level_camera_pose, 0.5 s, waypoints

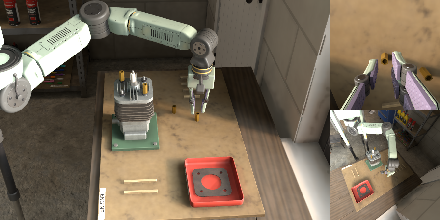R 126 933 1136, -1 100 0, -100 -1 9, 21. Base. Camera 1005, 1 64 77, 100 -2 0
R532733534499600500400499509021 B500500500

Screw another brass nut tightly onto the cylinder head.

R532740534
